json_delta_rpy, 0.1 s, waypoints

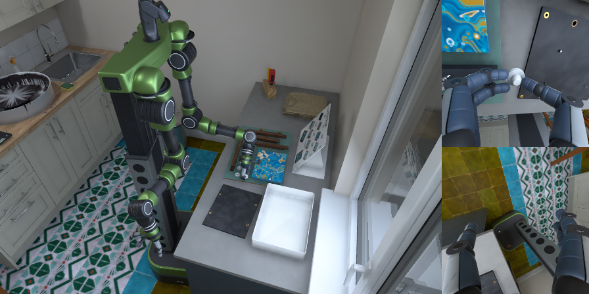R 21 -494 196, -35 -1 -94, -89 32 33, 126, tips 0 -75 146, 12 74 147, -12 74 147. L 411 66 81, -3 -14 -99, -16 -98 14, 15, tips 0 16 130, 12 -18 131, -12 -15 130. Base. Camera 491 -1180 1443, -12 73 -67, 99 14 -3

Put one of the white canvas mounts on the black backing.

{"right": {"position": {"x": 0.2, "y": 0.1, "z": 0.0}, "rotation": {"roll": 0.1, "pitch": -0.3, "yaw": 0.7}, "thumb": {"thumb_x": 0.0, "thumb_y": 0.1, "thumb_z": 0.0}, "index": {"index_x": 0.0, "index_y": -0.1, "index_z": 0.0}, "middle": {"middle_x": 0.0, "middle_y": -0.1, "middle_z": 0.0}}, "left": {"position": {"x": -9.2, "y": -98.4, "z": -9.7}, "rotation": {"roll": -0.7, "pitch": -0.1, "yaw": -0.8}, "grip": 0.01, "thumb": {"thumb_x": 0.0, "thumb_y": -10.7, "thumb_z": -6.2}, "index": {"index_x": 0.0, "index_y": 9.0, "index_z": -4.0}, "middle": {"middle_x": 0.0, "middle_y": 8.9, "middle_z": -5.1}}, "base": {"forward": 0.0, "left": -0.7, "turn_left": 0.0}}
